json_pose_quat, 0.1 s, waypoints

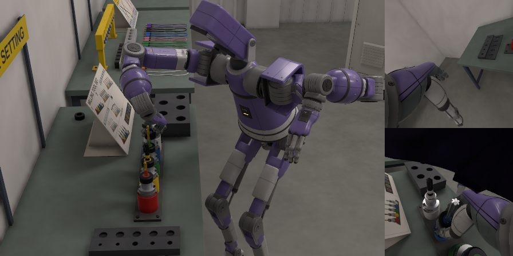R 395 -213 157, 10 -37 -93, -97 18 -17, 43, tips 15 19 124, 24 77 126, 6 78 125, -10 42 57. L 335 429 323, 0 0 -100, -99 -17 0, 96, tips 15 12 123, 21 -106 124, 4 -106 125, -13 -107 122. Base. Camera 1569 1148 1217, -62 -60 -50, -69 73 -1
{"right": {"position": [0.395, -0.213, 0.157], "rotation": [0.079, 0.616, -0.763, 0.177], "gripper": 0.043, "thumb": [0.015, 0.019, 0.124], "index": [0.024, 0.077, 0.126], "middle": [0.006, 0.078, 0.125], "ring": [-0.010, 0.042, 0.057]}, "left": {"position": [0.335, 0.429, 0.323], "rotation": [0.001, -0.765, 0.644, -0.002], "gripper": 0.096, "thumb": [0.015, 0.012, 0.123], "index": [0.021, -0.106, 0.124], "middle": [0.004, -0.106, 0.125], "ring": [-0.013, -0.107, 0.122]}, "base": [0.000, 0.000, 0.000]}

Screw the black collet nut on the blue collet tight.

{"right": {"position": [0.396, -0.211, 0.157], "rotation": [0.111, 0.440, -0.877, 0.158], "gripper": 0.029, "thumb": [0.016, 0.037, 0.120], "index": [0.023, 0.066, 0.124], "middle": [0.006, 0.067, 0.123]}, "left": {"position": [0.334, 0.429, 0.323]}, "base": [0.000, 0.000, 0.001]}
